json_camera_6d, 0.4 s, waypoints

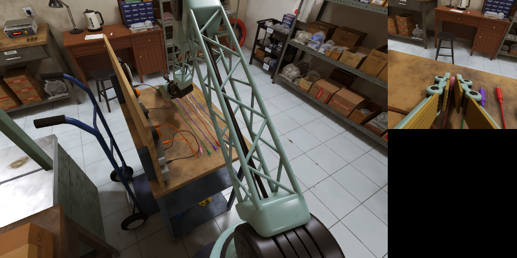R -230 -270 1235, -50 -16 85, 81 -43 40, 10. Camera 1585, 0 -69 -73
{"arm": {"position": [-0.230, -0.270, 1.235], "rotation": [-0.295, -0.890, -0.347, 0.811, -0.425, 0.401], "gripper": 0.010}}

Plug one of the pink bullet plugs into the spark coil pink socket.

{"arm": {"position": [-0.194, -0.379, 1.189], "rotation": [-0.403, -0.812, -0.422, 0.629, -0.581, 0.517], "gripper": 0.000}}
